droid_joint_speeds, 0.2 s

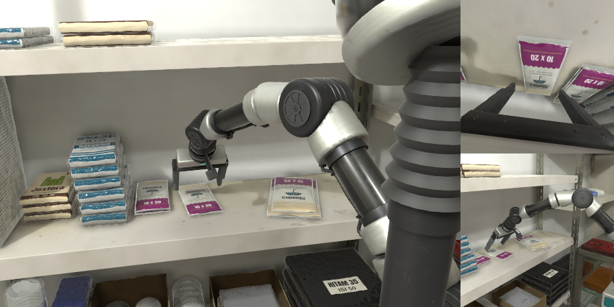R joints -21 40 7 74 -35 34 46, 731 261 1153, 64 3 -77, -4 100 0, 116. Torso joints 281. Camera -356 350 1602, 94 -16 -31, -18 -98 -2

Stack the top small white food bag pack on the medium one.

[0.03, 0.06, 0.01, 0.10, -0.03, -0.20, -0.07, 0.09, 0.000]
